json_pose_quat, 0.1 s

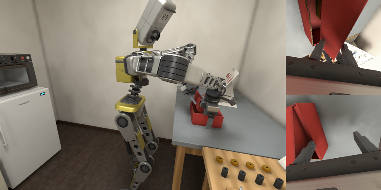R 439 -179 73, 1 23 -97, 1 -97 -23, 100. L 403 -68 134, 59 -38 -71, 77 0 64, 44. Base. Camera 279 -882 418, -25 91 -32, 96 27 2
{"right": {"position": [0.439, -0.179, 0.073], "rotation": [0.114, -0.993, -0.004, -0.006], "gripper": 0.100}, "left": {"position": [0.403, -0.068, 0.134], "rotation": [0.364, 0.698, 0.607, 0.108], "gripper": 0.044}, "base": [0.000, 0.000, 0.000]}

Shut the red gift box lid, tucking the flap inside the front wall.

{"right": {"position": [0.439, -0.180, 0.058], "rotation": [0.087, -0.996, 0.001, -0.001]}, "left": {"position": [0.403, -0.068, 0.120], "rotation": [0.376, 0.697, 0.597, 0.126], "gripper": 0.042}}
